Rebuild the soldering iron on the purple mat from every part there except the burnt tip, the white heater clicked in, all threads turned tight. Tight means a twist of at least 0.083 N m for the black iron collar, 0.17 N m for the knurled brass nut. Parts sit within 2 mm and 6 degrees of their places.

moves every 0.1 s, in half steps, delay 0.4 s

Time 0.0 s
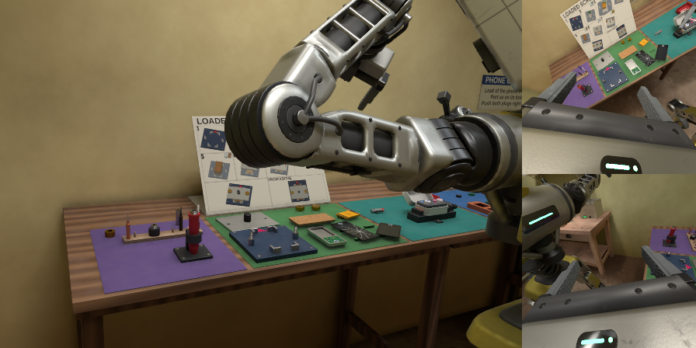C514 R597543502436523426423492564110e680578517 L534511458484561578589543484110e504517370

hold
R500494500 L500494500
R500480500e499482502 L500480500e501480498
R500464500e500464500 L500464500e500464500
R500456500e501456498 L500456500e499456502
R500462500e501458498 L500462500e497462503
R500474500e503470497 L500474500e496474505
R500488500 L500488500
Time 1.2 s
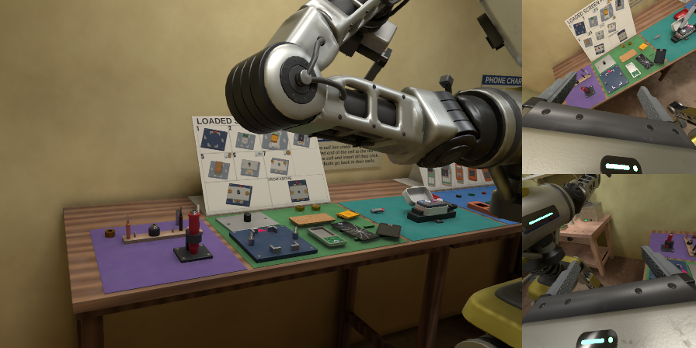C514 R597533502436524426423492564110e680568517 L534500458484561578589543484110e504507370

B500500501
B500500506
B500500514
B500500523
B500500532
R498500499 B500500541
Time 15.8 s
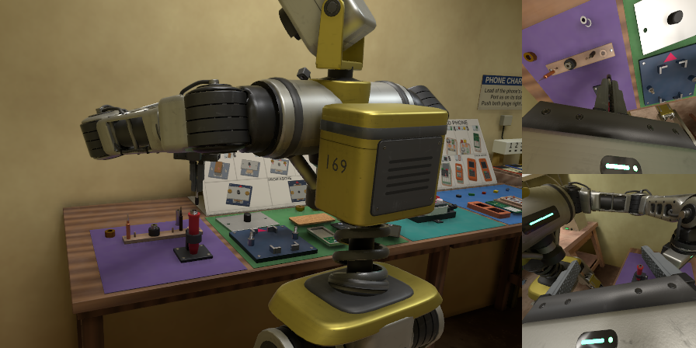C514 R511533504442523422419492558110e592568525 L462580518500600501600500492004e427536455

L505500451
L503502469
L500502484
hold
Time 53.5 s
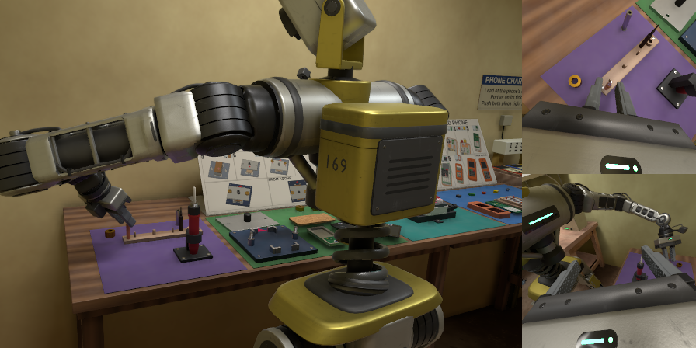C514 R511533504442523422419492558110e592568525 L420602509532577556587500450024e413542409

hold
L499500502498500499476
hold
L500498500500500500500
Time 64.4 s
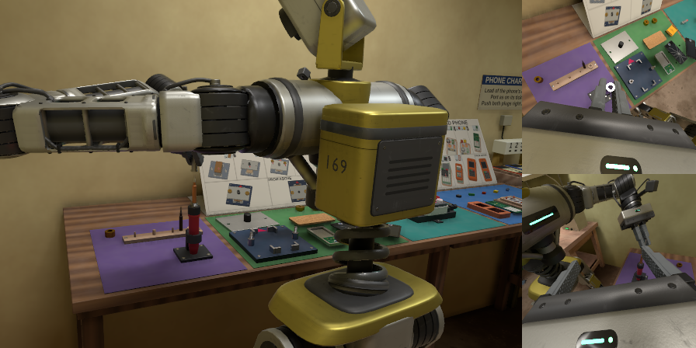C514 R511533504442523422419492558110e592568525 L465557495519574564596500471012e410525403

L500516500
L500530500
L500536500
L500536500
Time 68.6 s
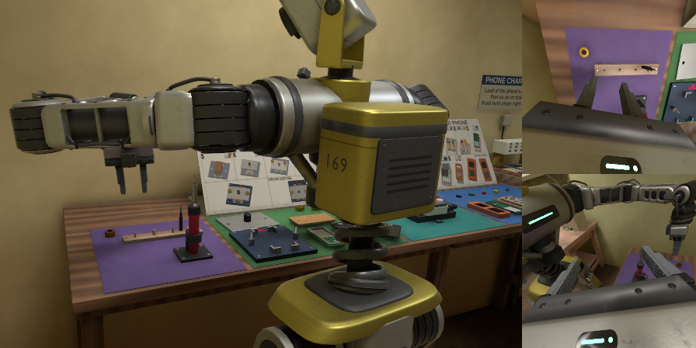C514 R511533504442524422419492558110e592568525 L422583511502598521597494523040e412528426

L471556509487488502500
L486538504493492502500
L496520502496496502500
hold
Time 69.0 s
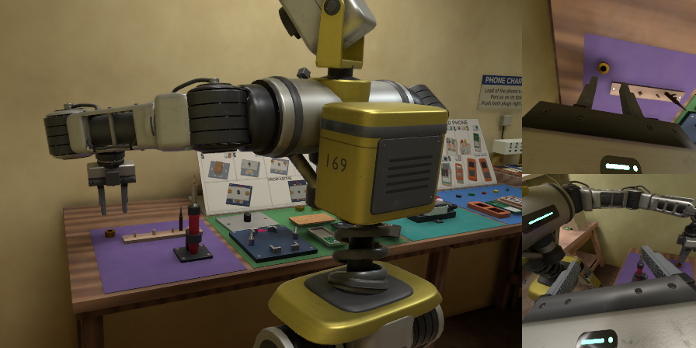C514 R511533504442524422419492558110e592568525 L408599516501600505592497539040e418534441

hold
L500500500
hold
hold
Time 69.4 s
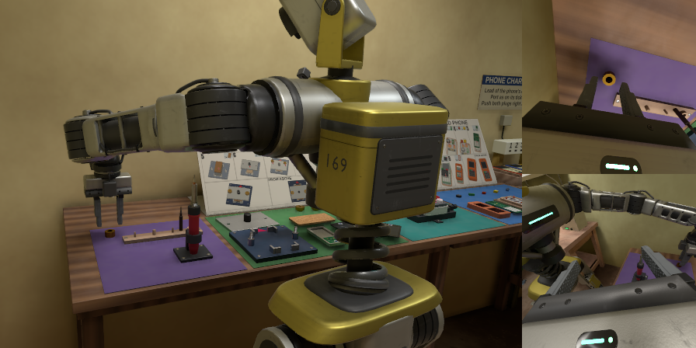C514 R511533504442524422419492558110e592568525 L405606517500600499590500544040e423537449

L500516500
L500532500
L500538500
L500530500
L500516500
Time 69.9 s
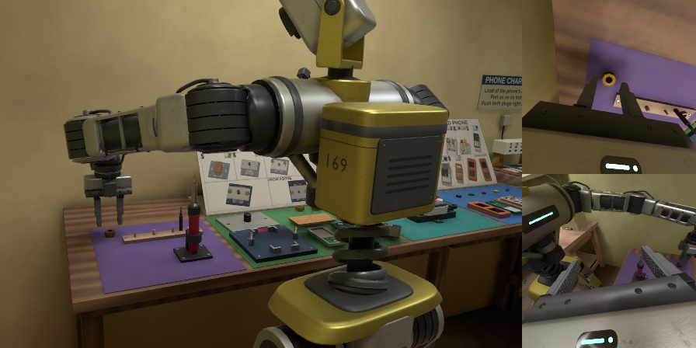C514 R511533504442523422419492558110e592568525 L405606517500600500590500544040e423537449

hold
hold
L500500500500500500460
hold
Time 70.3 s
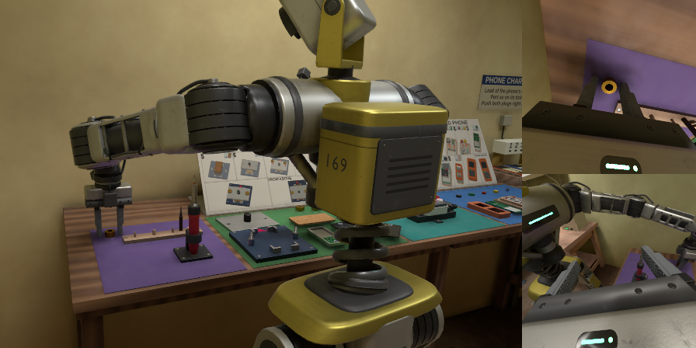C514 R511533504442523422419492558110e592568525 L405613517500600500590500544040e424540450

hold
hold
hold
hold
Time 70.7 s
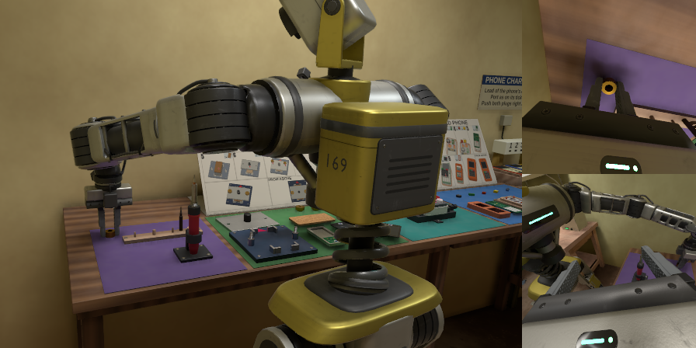C514 R511533504442523422419492558110e592568525 L405613517500600500590500544023e425541450

L500480500500494500500
L503458500500486500500
L510432495500476500500
L522418490500468500500
L541416483501466498500
L558426476500466500500
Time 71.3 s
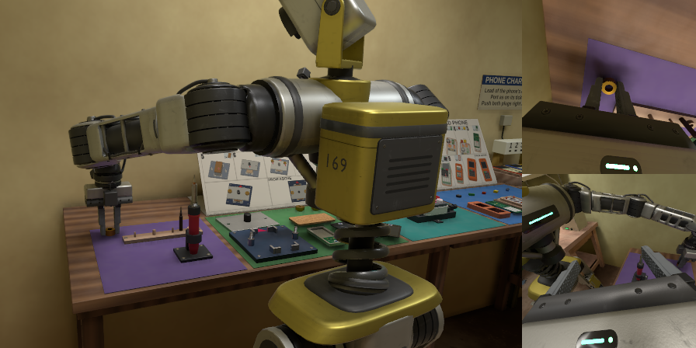C514 R511533504442523422419492558110e592568525 L405611517500600500589500546024e424540450

L564432471498464499500
L566432472498464499500
L566432472498464499500
L567432471498464499500
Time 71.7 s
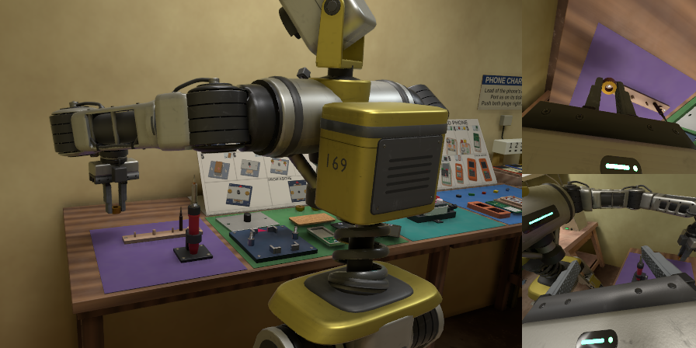C514 R511533504442523422419492558110e592568525 L412594514500600501576500565024e419533444

L570432471498464499500
L570434471500464500500
L574442469500466500500e497472497
L578448467498466499500
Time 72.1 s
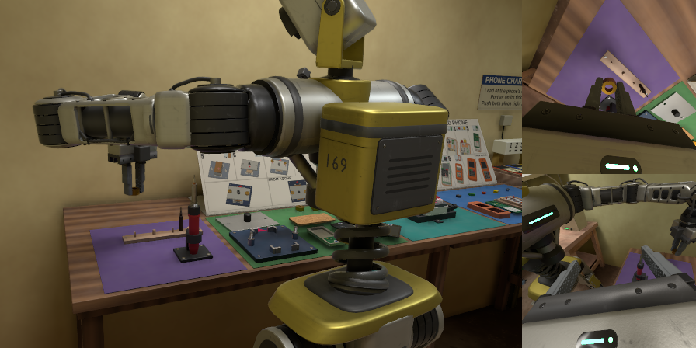C514 R511533504442523422419492558110e592568525 L426580508500600500556500583024e415528437

L582458465498464499500
L585468465500466497500
L580482468500470497500
L566492472498474499500
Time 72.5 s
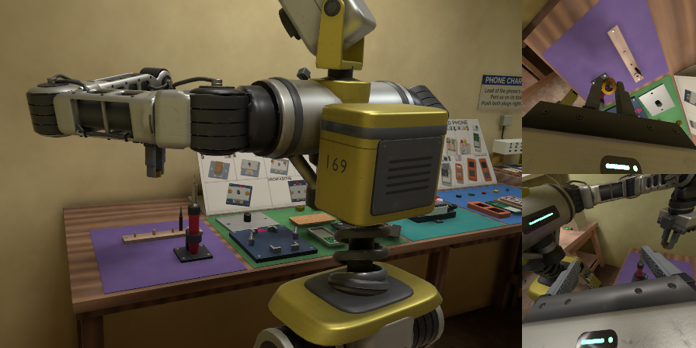C514 R511533504442524422419492558110e592568525 L441566502499600500533500594024e414523436

L548498481498480499500
L532502488500488500500
L515502495500494500500
hold
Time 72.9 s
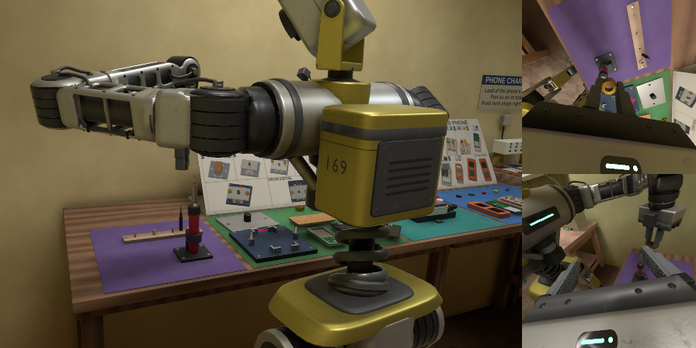C514 R511533504442523422419492558110e592568525 L458560495500600500510500599024e415519438

L500500500
hold
hold
L500512500
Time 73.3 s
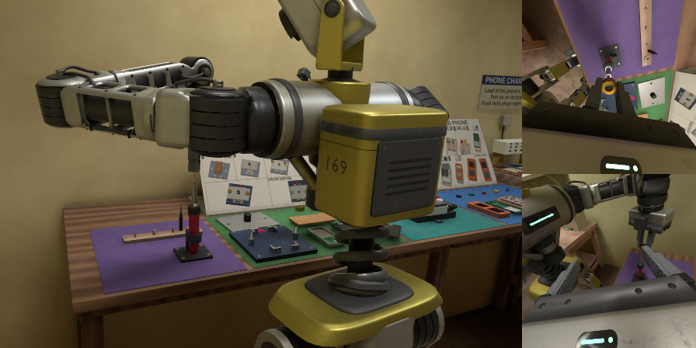C514 R511533504442523422419492558110e592568525 L464560492500600500502500600024e416519440

L501524498498500499500
L501534498
L500538500
L500534500
L500526500
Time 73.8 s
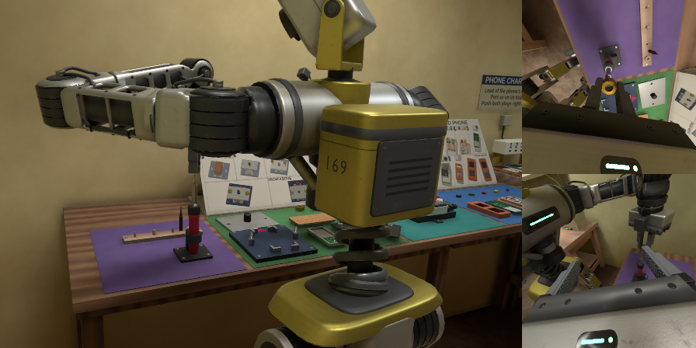C514 R511533504442523422419492558110e592568525 L464562492500600500502500600024e416520440

L500518500
L498512499
hold
L500502500
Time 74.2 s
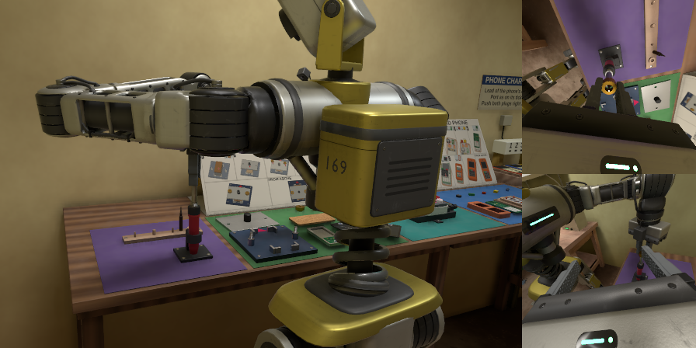C514 R511533504442524422419492558110e592568525 L464569492500600499502501600024e416523440

hold
hold
L499514502
L500528500
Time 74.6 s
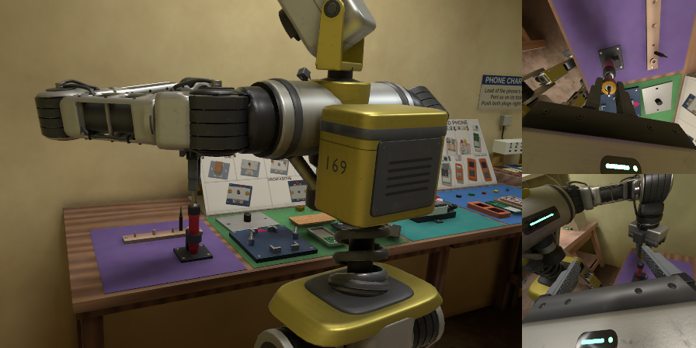C514 R511533504442524422419492558110e592568525 L464572492500600499502501600024e416525439

L500536500
L500534500
L500526500
L500518500
L500510500
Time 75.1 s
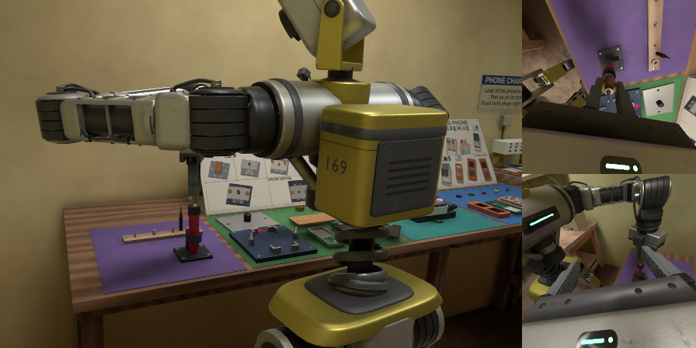C514 R511533504442524422419492558110e592568525 L464576492500600499502501600024e416526439

L500504500501500498500
hold
hold
L502504501500514500500
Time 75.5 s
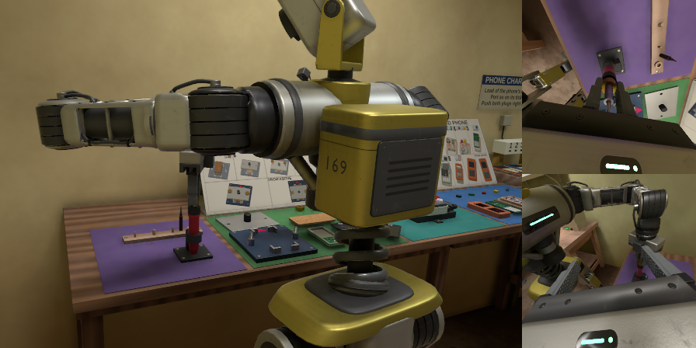C514 R511533504442524422419492558110e592568525 L464580492500600499502501600024e416529439

L502504501500532500500
L502504501500562500500
L502504501500590500500
L502504501500604500500e498494499
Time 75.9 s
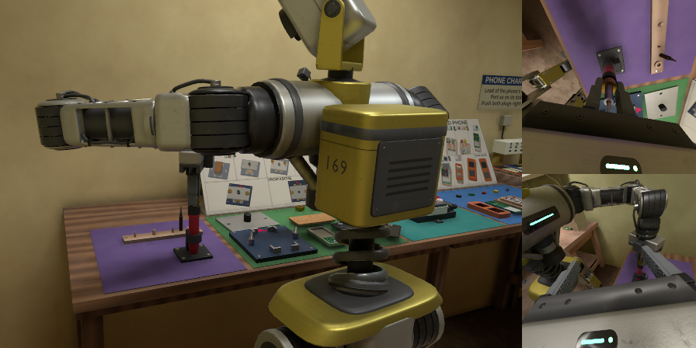C514 R511533504442524422419492558110e592568525 L464580492501600500503500600024e416529438

L502504501500608500500
L502504501500608500500
L502504501500608500500
L502504501500608500500
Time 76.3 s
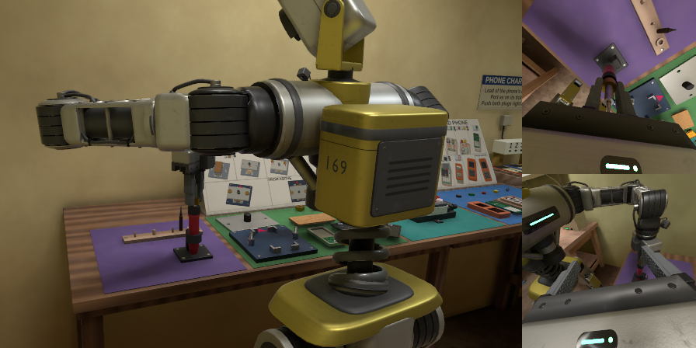C514 R511533504442524422419492558110e592568525 L464580492500600499551501586024e416529439

L502504501500610500500
L500504500500610500500
L500504500500608500500e498492499
L500504500500608500500
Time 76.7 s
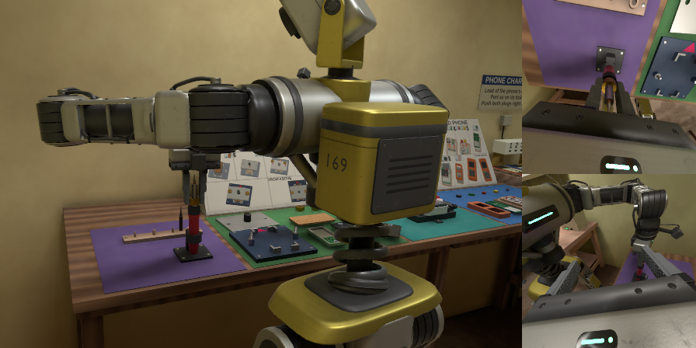C514 R511533504442524422419492558110e592568525 L464580492500600499597501525024e416528439

L500504500500608500500
L500504500500608500500
L500504500500608500500
L500504500500608500500
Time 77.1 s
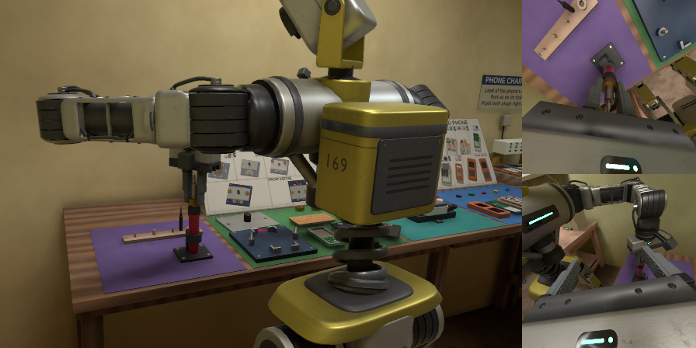C514 R511533504442524422419492558110e592568525 L464580492499600500586500449024e416527439

L500504500500608500500
L500504500500608500500e498492499
L500504500500608500500
L500504500500610500500
